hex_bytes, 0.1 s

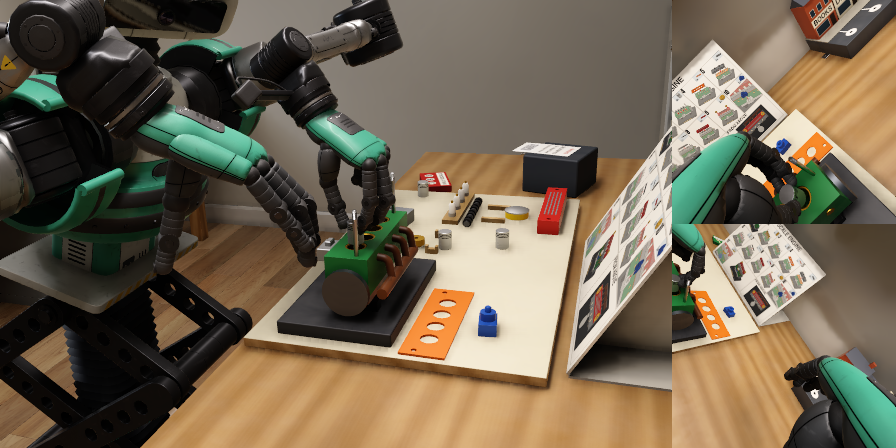R -99 228 582, 1 100 0, 99 -1 16, 96, tips 15 -12 123, 21 106 124, 4 106 125, -13 107 122, -28 104 102. L 6 308 875, 0 100 1, -86 -1 51, 13, tips 15 -31 124, 23 -59 125, 6 -60 125, -10 -43 56, -22 -42 51. Base. Camera 1256, -2 34 94, 100 6 0

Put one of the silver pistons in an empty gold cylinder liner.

80080080080080080000080080080080080080080080080080080080080080080080A7FC816800800800FFF800800800800800800800800800800800800800800800800800800
